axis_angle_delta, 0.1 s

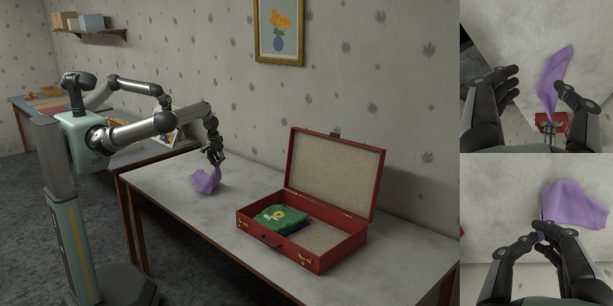R 568 -427 196, 17 9 -98, -17 98 6, 1, tips 0 -5 143, 23 2 145, 0 13 149, -23 2 145. L 552 -21 233, -5 -25 -97, 97 -23 0, 59, tips 0 39 145, 23 -37 147, 0 -38 147, -23 -37 147. Base. Camera -512 -1877 949, 58 73 -36, 76 -64 -6

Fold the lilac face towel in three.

right position: -0.5 -2.4 -2.7; rotation: 0.16 0.53 -0.83 3.0; gripper: 0.0; thumb: 0.0 0.7 -0.3; index: 0.0 0.1 0.0; middle: 0.0 -1.2 -0.5; ring: 0.0 0.0 0.0
left position: -0.2 -0.8 0.0; rotation: 0.78 -0.30 -0.55 2.7; gripper: 5.9; thumb: 0.0 0.0 0.1; index: 0.0 0.0 0.0; middle: 0.0 0.1 0.0; ring: 0.0 0.0 0.0
base: 0.0 0.0 0.0
